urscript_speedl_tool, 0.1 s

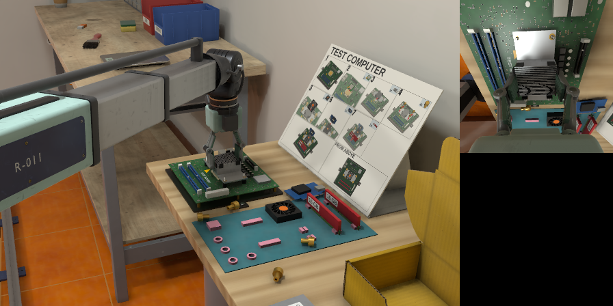R -15 573 1208, 1 100 0, 92 0 39, 57. Base. Camera 628, 0 42 91, 100 1 0

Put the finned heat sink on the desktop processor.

speedl(in_tool([0.000, 0.000, 0.000, 0.00, 0.00, 0.00]), a=5)
rq_move(76)
set_base([0.000, 0.000, 0.00])
